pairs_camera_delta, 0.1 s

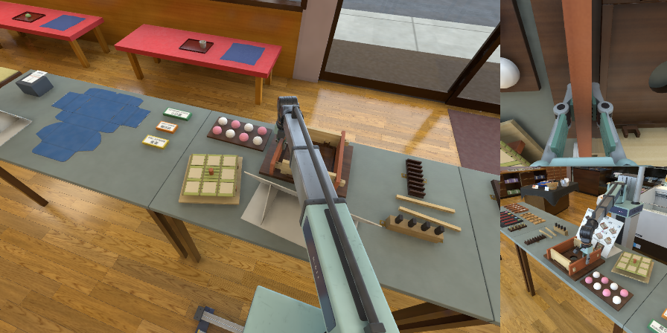R 143 -99 1117, 0 61 80, 94 27 -21, 15. Base. Camera 886, 0 -61 -79

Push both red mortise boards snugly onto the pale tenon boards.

position x=-5 y=-2 z=+0 rotation rx=-0.1 ry=+0.0 rz=+0.0 grip=-15 | base forward=+0 left=+0 turn_left=+0.0
